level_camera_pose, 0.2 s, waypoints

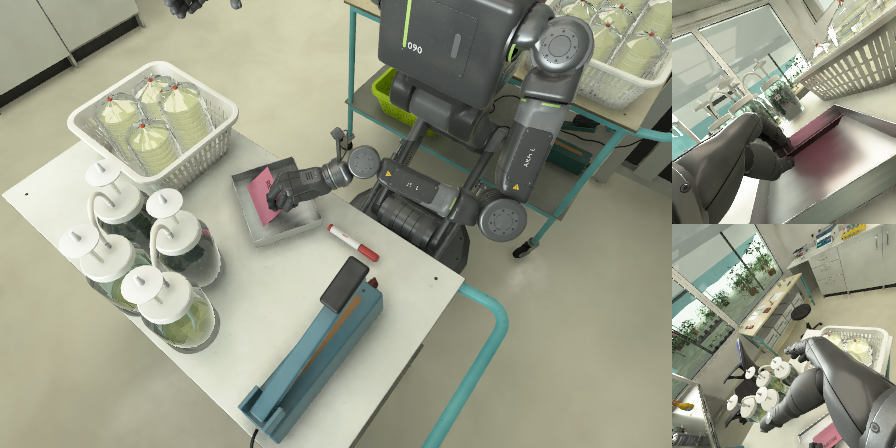R -212 386 649, -19 39 -90, -95 16 27, 96, tips 15 -12 123, 21 106 124, 4 106 125, -13 107 122, -28 104 102. L -139 799 545, -54 83 -13, 80 55 23, 0, tips 15 -38 125, 24 -54 125, 6 -52 125, -10 -43 56, -22 -42 51. Camera 1675, -1 85 52, 100 1 0
R447596412481539410405516527096t500500500i500500500m500500500r500500500l500500500 L465700386446583487580555523000t500500500i500500500m500500500r500500500l500500500

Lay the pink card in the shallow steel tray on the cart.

L466702388456588483586547521002t499501500i500499500m500498500
